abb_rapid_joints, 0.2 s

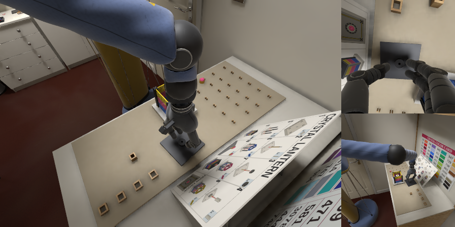R joints 88 50 -116 88 -63 0 -40, 783 -442 948, 0 0 -100, -98 20 0, 38, tips 0 -31 177, 15 29 178, -15 29 178. Torso joints 928. Base. Camera 952 -676 1472, -41 45 -79, 80 60 -7
MoveAbsJ [88.4,49.9,-116.0,87.9,-62.6,-0.4,-40.1], vmax, fine, tool0;
g_MoveTo 38.1;
Set_thumb [0.0,-31.3,177.0];
Set_index [15.2,29.2,178.0];
Set_middle [-15.2,29.4,178.1];
Set_torso [927.7];
Set_base [0.0,0.0,0.0];

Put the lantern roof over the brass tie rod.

MoveAbsJ [88.1,49.9,-116.0,87.8,-62.4,-0.5,-40.2], vmax, fine, tool0;
g_MoveTo 38.6;
Set_thumb [0.0,-31.2,177.0];
Set_index [15.2,29.7,177.7];
Set_middle [-15.2,28.8,178.1];
